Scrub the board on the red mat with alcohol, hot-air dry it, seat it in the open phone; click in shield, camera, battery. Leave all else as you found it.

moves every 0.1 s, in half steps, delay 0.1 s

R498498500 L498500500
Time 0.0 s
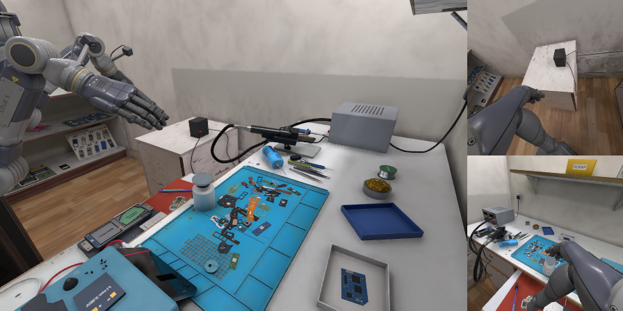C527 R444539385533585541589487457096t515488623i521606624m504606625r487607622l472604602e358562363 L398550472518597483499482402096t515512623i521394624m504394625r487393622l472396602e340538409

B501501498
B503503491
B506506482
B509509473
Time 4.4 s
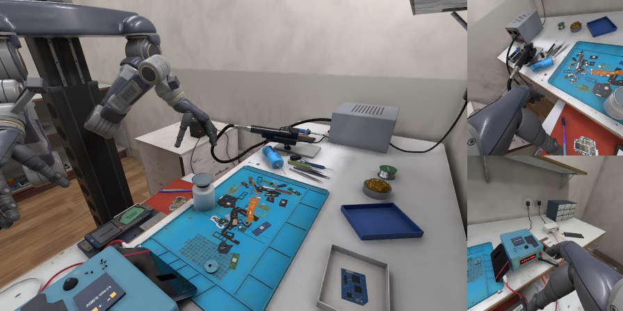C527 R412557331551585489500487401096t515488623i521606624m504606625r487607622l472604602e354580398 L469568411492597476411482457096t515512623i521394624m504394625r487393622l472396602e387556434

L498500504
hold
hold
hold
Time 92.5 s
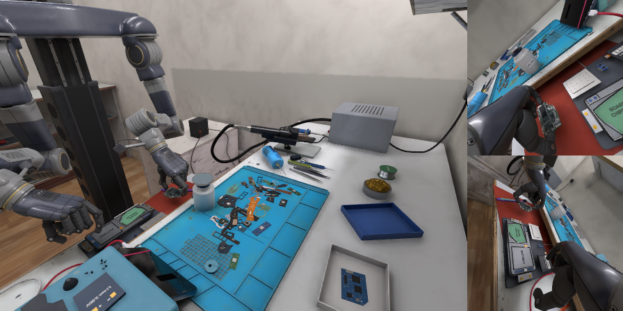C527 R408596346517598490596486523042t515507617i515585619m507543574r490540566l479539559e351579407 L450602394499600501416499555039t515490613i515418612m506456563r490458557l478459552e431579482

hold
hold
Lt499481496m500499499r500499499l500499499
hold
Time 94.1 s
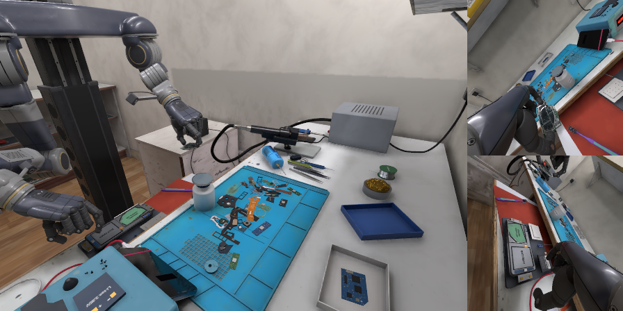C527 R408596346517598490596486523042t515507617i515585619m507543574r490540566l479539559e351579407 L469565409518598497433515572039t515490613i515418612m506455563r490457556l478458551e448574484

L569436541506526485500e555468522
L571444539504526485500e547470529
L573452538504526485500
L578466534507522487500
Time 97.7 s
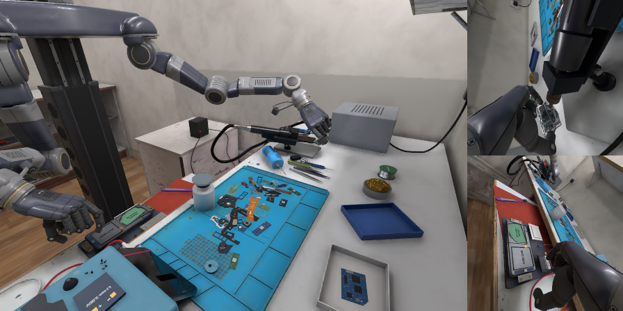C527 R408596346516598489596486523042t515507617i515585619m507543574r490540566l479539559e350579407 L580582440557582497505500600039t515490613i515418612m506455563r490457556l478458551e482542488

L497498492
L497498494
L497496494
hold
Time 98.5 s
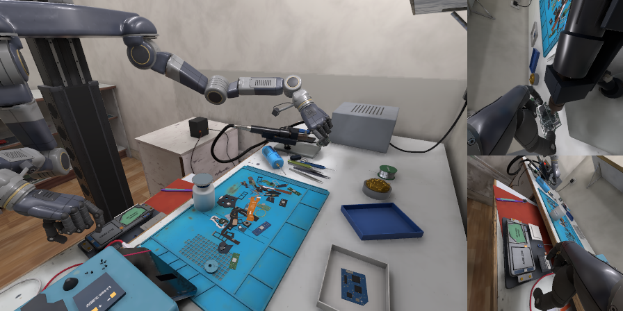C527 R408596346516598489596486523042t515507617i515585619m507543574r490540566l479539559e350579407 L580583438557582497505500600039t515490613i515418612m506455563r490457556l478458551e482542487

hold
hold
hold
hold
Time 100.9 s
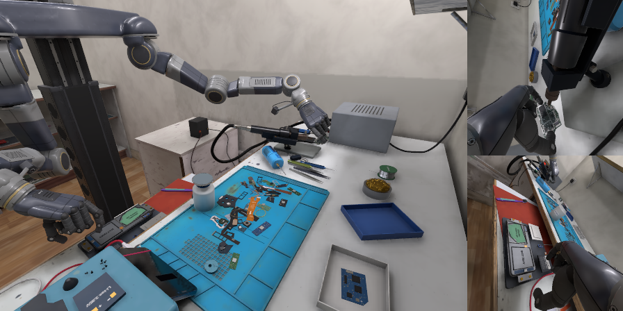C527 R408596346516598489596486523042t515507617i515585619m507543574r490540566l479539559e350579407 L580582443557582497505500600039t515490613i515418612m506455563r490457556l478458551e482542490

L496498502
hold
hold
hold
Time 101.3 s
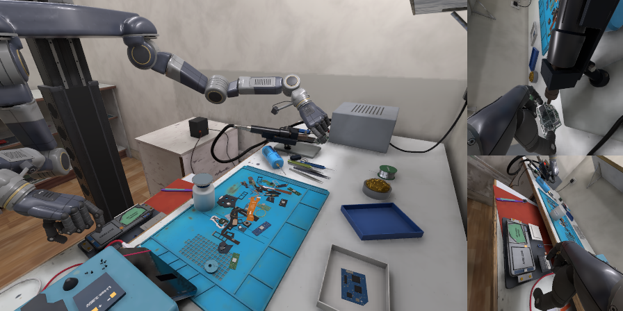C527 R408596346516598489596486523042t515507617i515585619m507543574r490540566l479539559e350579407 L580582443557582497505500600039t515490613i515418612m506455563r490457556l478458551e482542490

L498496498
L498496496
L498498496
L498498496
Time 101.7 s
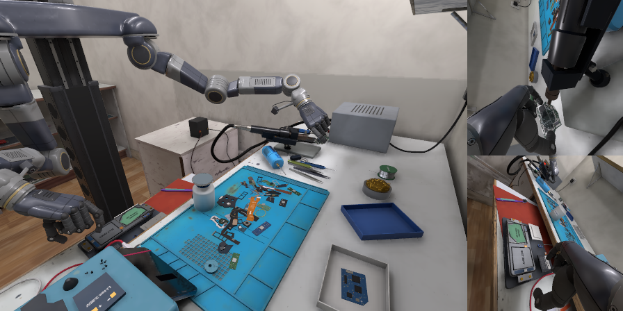C527 R408596346516598489596486523042t515507617i515585619m507543574r490540566l479539559e350579407 L580582443557582497505500600039t515490613i515418612m506455563r490457556l478458551e482542490

L498498496
L498498496
L497498494
L497496494
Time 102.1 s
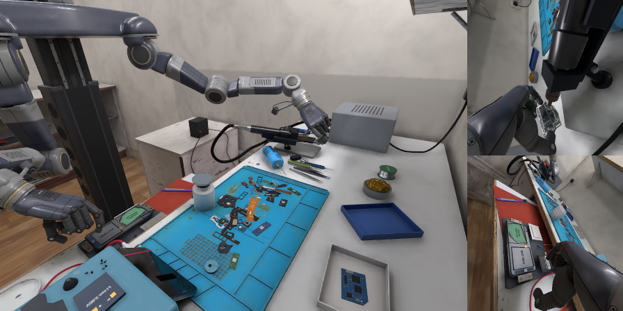C527 R408596346516598489596486523042t515507617i515585619m507543574r490540566l479539559e350579407 L580583442557582497505500600039t515490613i515418612m506455563r490457556l478458551e482542490

L497496494
L497498494
hold
L498498498
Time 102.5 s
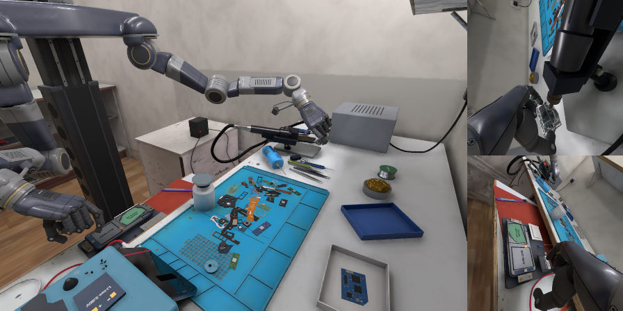C527 R408596346516598489596486523042t515507617i515585619m507543574r490540566l479539559e350579407 L580582441557582497505500600039t515490613i515418612m506455563r490457556l478458551e482542489

Lt499481496
hold
hold
hold
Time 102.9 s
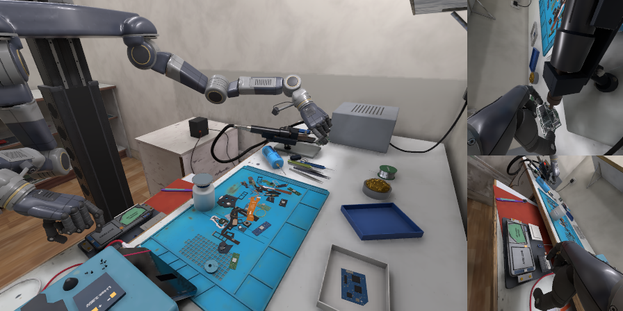C527 R408596346516598489596486523042t515507617i515585619m507543574r490540566l479539559e350579407 L580582440557582497505500600039t514490613i515418612m506455563r490457556l478458551e482541489

L496498500
L494496499
hold
L496496500t502482496
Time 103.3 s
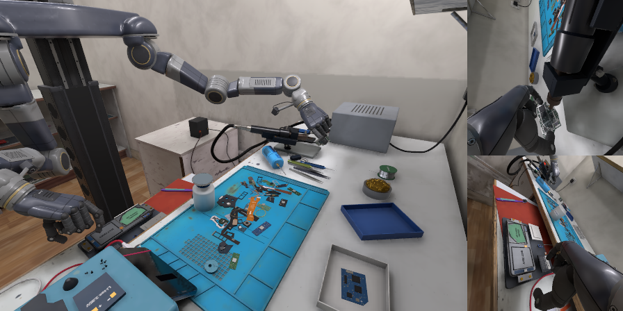C527 R408596346516598489596486523042t515507617i515585619m507543574r490540566l479539559e350579407 L580582440557582497505500600039t514490613i516418612m506455563r490457556l478458551e482542489

hold
hold
L498498498
L498498496
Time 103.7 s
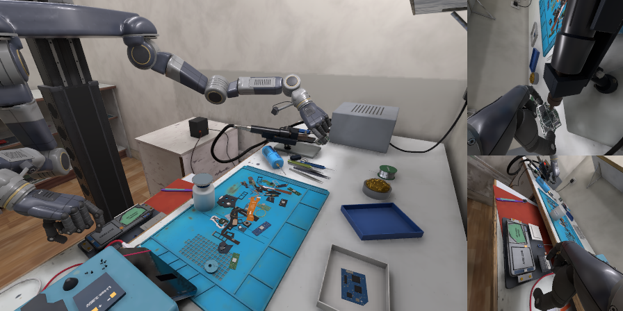C527 R408596346516598489596486523042t515507617i515585619m507543574r490540566l479539559e350579407 L580582440557582497505500600039t515490613i516418612m506455563r490457556l478458551e482542489

L497496494
L497496494
L498498496
L498498496
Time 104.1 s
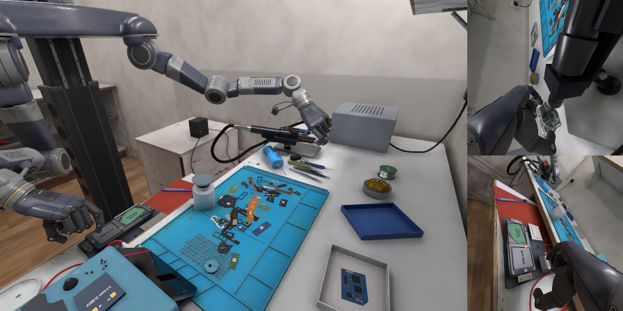C527 R408596346516598489596486523042t515507617i515585619m507543574r490540566l479539559e350579407 L580582439557582497505500600039t515490613i516418612m506455563r490457556l478458551e482542489

hold
L498498496
hold
hold
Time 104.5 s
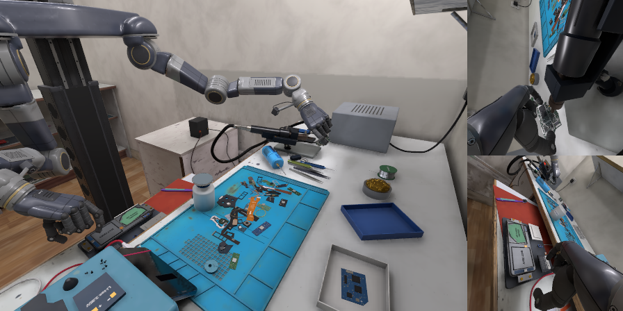C527 R408596346516598489596486523042t515507617i515585619m507543574r490540566l479539559e350579407 L580582439557582497505500600039t515490613i516418612m506455563r490457556l478458551e482542488

hold
L498496498
hold
L496498500
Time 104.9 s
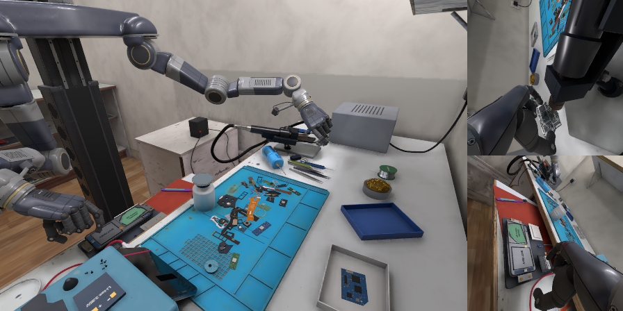C527 R408596346516598489596486523042t515507617i515585619m507543574r490540566l479539559e350579407 L580582438557582497505500600039t515490613i516418612m506455563r490457556l478458551e482542488

hold
L498498502
L498498502
L498498502
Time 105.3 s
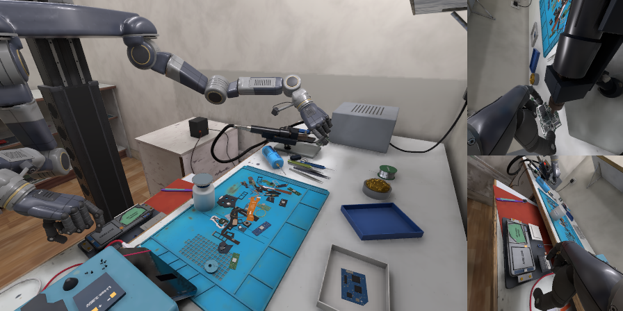C527 R408596346516598489596486523042t515507617i515585619m507543574r490540566l479539559e350579407 L580582439557582497505500600039t515490613i516418612m506455563r490457556l478458551e482542488

L496498504
L496496504
L498498504
L498498504
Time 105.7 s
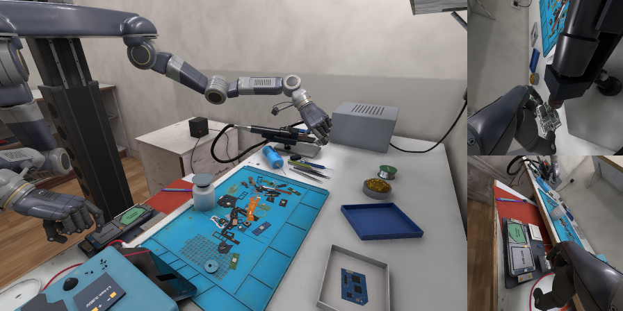C527 R408596346516598489596486523042t515507617i515585619m507543574r490540566l479539559e350579407 L580582439557582497505500600039t515490613i516418612m506455563r490457556l478458551e482542489

L498498504
L496498504
L497498506
hold
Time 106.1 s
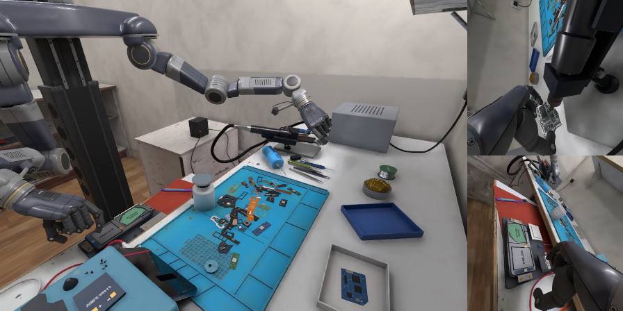C527 R408596346516598489596486523042t515507617i515585619m507543574r490540566l479539559e350579407 L580582441557582497505500600039t515490613i516418612m506455563r490457556l478458551e482542489

L498498504
L498498504
L498496504
L496496504
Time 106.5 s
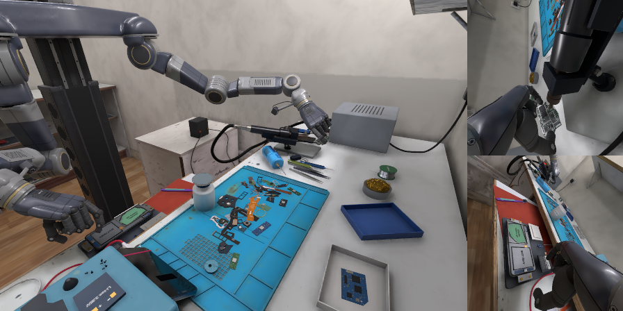C527 R408596346516598489596486523042t515507617i515585619m507543574r490540566l479539559e350579407 L580582441557582497505500600039t515490613i516418612m506455563r490457556l478458551e482542490

L496498504
hold
L498498502
hold
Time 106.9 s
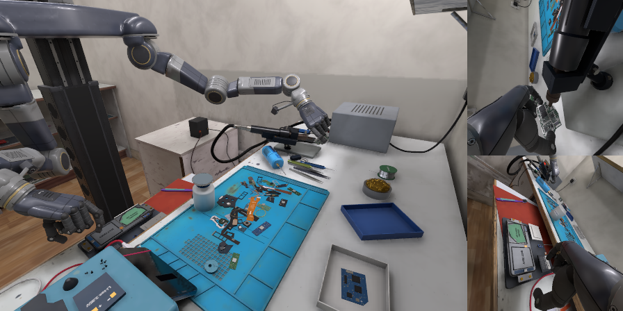C527 R408596346516598489596486523042t515507617i515585619m507543574r490540566l479539559e350579407 L580582442557582497505500600039t515490613i516418612m506455563r490457556l478458551e482542490

hold
hold
hold
hold
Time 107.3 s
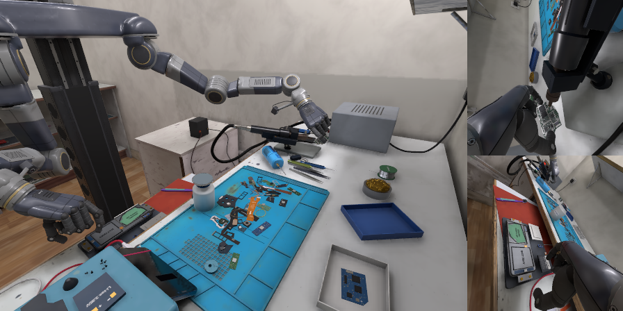C527 R408596346516598489596486523042t515507617i515585619m507543574r490540566l479539559e350579407 L580582442557582497505500600039t515490613i516418612m506455563r490457556l478458551e482542490

hold
hold
L498498498
L498498496
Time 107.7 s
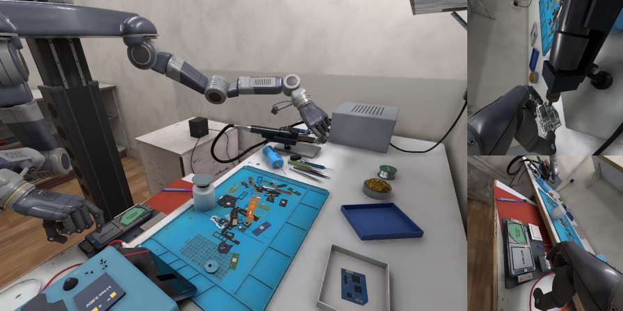C527 R408596346516598489596486523042t515507617i515585619m507543574r490540566l479539559e350579407 L580582442557582497505500600039t515490613i516418612m506455563r490457556l478458551e482542490

hold
L498496496
L498496496
L496498496
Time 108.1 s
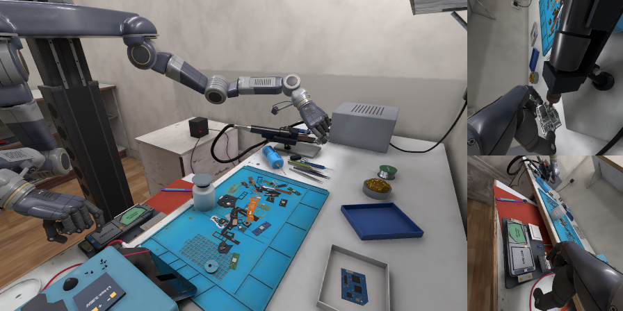C527 R408596346516598489596486523042t515507617i515585619m507543574r490540566l479539559e350579407 L580582441557582497505500600039t515490613i516418612m506455563r490457556l478458551e482542489

L496498496
L498498496
L498498496
hold
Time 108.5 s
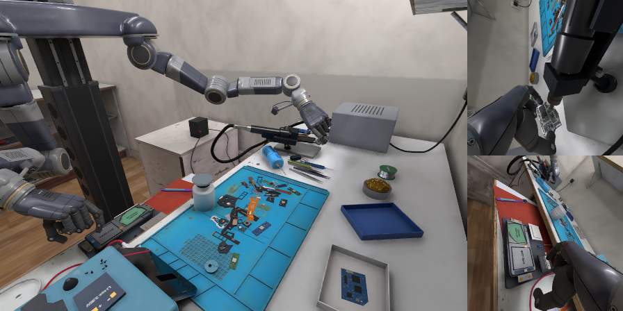C527 R408596346516598489596486523042t515507617i515585619m507543574r490540566l479539559e350579407 L580582440557582497505500600039t515490613i516418612m506455563r490457556l478458551e482542489

hold
hold
L498498498
L498498496
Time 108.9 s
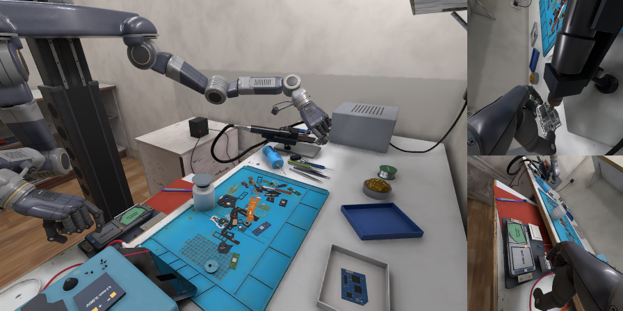C527 R408596346516598489596486523042t515507617i515585619m507543574r490540566l479539559e350579407 L580582440557582497505500600039t515490613i516418612m506455563r490457556l478458551e482542489

L497498494
L497498494
hold
L498496498
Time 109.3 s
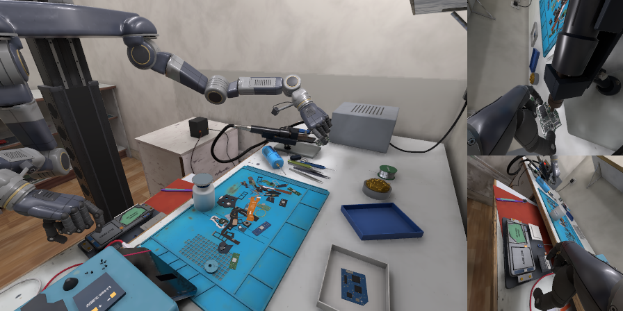C527 R408596346516598489596486523042t515507617i515585619m507543574r490540566l479539559e350579407 L580582439557582497505500600039t515490613i516418612m506455563r490457556l478458551e482542488

hold
hold
hold
L496498500
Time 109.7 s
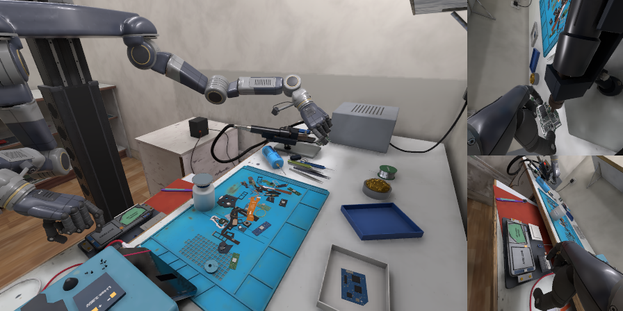C527 R408596346516598489596486523042t515507617i515585619m507543574r490540566l479539559e350579407 L580582439557582497505500600039t515490613i516418612m506455563r490457556l478458551e482542488

L496498502
L497498506
L499498506
L499498506
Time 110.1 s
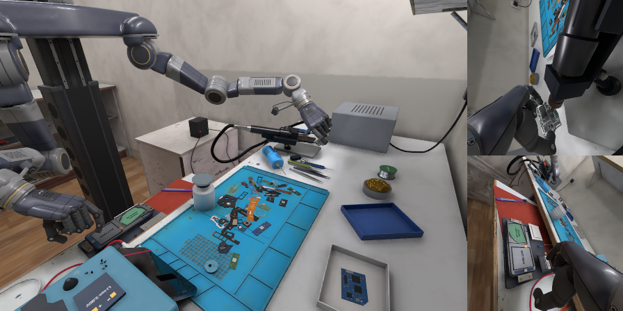C527 R408596346516598489596486523042t515507617i515585619m507543574r490540566l479539559e350579407 L580582440557582497505500600039t515490613i516418612m506455563r490457556l478458551e482542489

L499498506
L497498506
L497498506
hold
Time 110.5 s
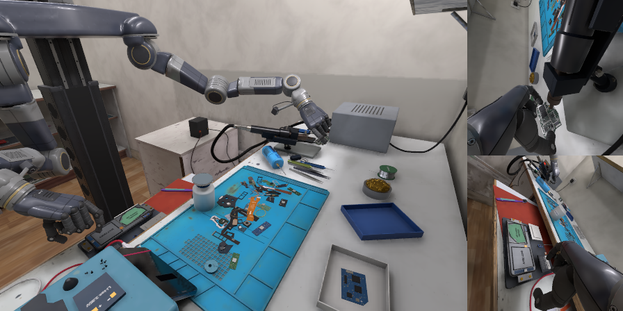C527 R408596346516598489596486523042t515507617i515585619m507543574r490540566l479539559e350579407 L580582441557582497505500600039t515490613i516418612m506455563r490457556l478458551e482542490

L498498504
hold
hold
hold
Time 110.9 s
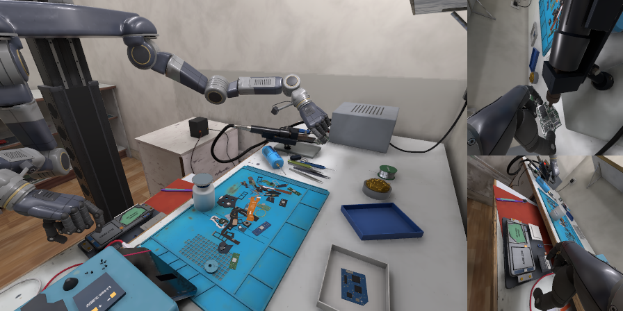C527 R408596346516598489596486523042t515507617i515585619m507543574r490540566l479539559e350579407 L580582442557582497505500600039t515490613i516418612m506455563r490457556l478458551e482542490

hold
L498496498
L498496496
L497498494
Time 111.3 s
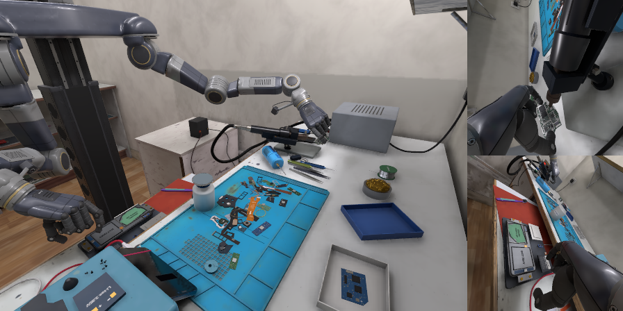C527 R408596346516598489596486523042t515507617i515585619m507543574r490540566l479539559e350579407 L580582441557582497505500600039t515490613i516418612m506455563r490457556l478458551e482542489

L497498494
L497498494
hold
hold
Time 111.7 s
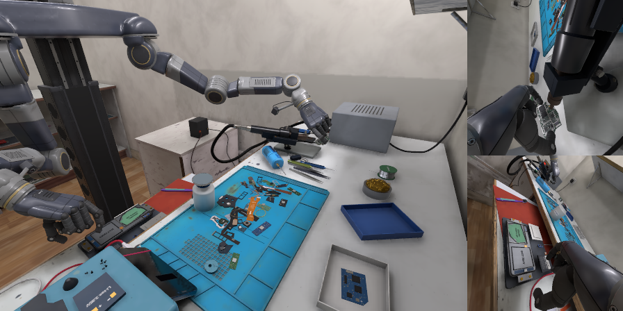C527 R408596346516598489596486523042t515507617i515585619m507543574r490540566l479539559e350579407 L580582440557582497505500600039t515490613i516418612m506455563r490457556l478458551e482542489

hold
L498482500500504500500
L500462498500508500500
L506434497500508500500
